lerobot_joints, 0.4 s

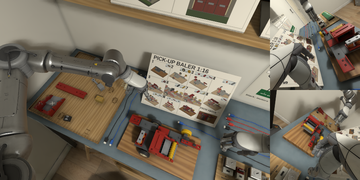R joints 58 57 -42 91 112 -86 -61, 633 -250 148, 0 1 -100, -23 97 1, 40, tips 14 23 134, 25 79 135, 6 79 135, -11 79 131. L joints 76 75 -77 118 101 -43 -12, 599 212 161, -1 -1 -100, -40 92 0, 73, tips 9 10 133, 17 -110 135, 7 -47 80, -11 -43 71. Torso joints 735. Base. Camera 274 -42 852, 42 35 -84, 61 -79 -2
{"right_j1.pos": 57.9, "right_j2.pos": 57.4, "right_j3.pos": -41.7, "right_j4.pos": 91.4, "right_j5.pos": 111.5, "right_j6.pos": -85.7, "right_j7.pos": -60.7, "right_grip.pos": 38, "right_thumb_x.pos": 14.0, "right_thumb_y.pos": 23.0, "right_thumb_z.pos": 134.3, "right_index_x.pos": 24.9, "right_index_y.pos": 78.7, "right_index_z.pos": 135.5, "right_middle_x.pos": 6.2, "right_middle_y.pos": 78.8, "right_middle_z.pos": 135.0, "right_ring_x.pos": -11.3, "right_ring_y.pos": 79.5, "right_ring_z.pos": 131.5, "left_j1.pos": 75.7, "left_j2.pos": 75.1, "left_j3.pos": -76.6, "left_j4.pos": 117.8, "left_j5.pos": 100.6, "left_j6.pos": -43.2, "left_j7.pos": -12.1, "left_grip.pos": 70, "left_thumb_x.pos": 8.7, "left_thumb_y.pos": 10.2, "left_thumb_z.pos": 133.0, "left_index_x.pos": 16.7, "left_index_y.pos": -110.3, "left_index_z.pos": 134.9, "left_middle_x.pos": 6.9, "left_middle_y.pos": -47.1, "left_middle_z.pos": 80.3, "left_ring_x.pos": -10.6, "left_ring_y.pos": -43.3, "left_ring_z.pos": 71.3, "t1.pos": 735.3, "forward.pos": 0.0, "left.pos": 0.0, "turn_left.pos": 0.0}

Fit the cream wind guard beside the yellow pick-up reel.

{"right_j1.pos": 57.9, "right_j2.pos": 57.3, "right_j3.pos": -41.7, "right_j4.pos": 91.3, "right_j5.pos": 111.5, "right_j6.pos": -85.8, "right_j7.pos": -60.7, "right_grip.pos": 38, "right_thumb_x.pos": 14.1, "right_thumb_y.pos": 22.8, "right_thumb_z.pos": 133.6, "right_index_x.pos": 24.8, "right_index_y.pos": 78.7, "right_index_z.pos": 134.9, "right_middle_x.pos": 6.2, "right_middle_y.pos": 79.3, "right_middle_z.pos": 135.0, "right_ring_x.pos": -11.3, "right_ring_y.pos": 79.5, "right_ring_z.pos": 131.4, "left_j1.pos": 72.7, "left_j2.pos": 79.5, "left_j3.pos": -81.4, "left_j4.pos": 119.5, "left_j5.pos": 68.2, "left_j6.pos": -40.8, "left_j7.pos": 35.0, "left_grip.pos": 70, "left_thumb_x.pos": 8.5, "left_thumb_y.pos": 10.2, "left_thumb_z.pos": 133.0, "left_index_x.pos": 16.9, "left_index_y.pos": -112.4, "left_index_z.pos": 134.5, "left_middle_x.pos": 6.9, "left_middle_y.pos": -46.9, "left_middle_z.pos": 80.9, "left_ring_x.pos": -10.6, "left_ring_y.pos": -43.6, "left_ring_z.pos": 70.5, "t1.pos": 735.6, "forward.pos": 0.0, "left.pos": 0.1, "turn_left.pos": 0.0}
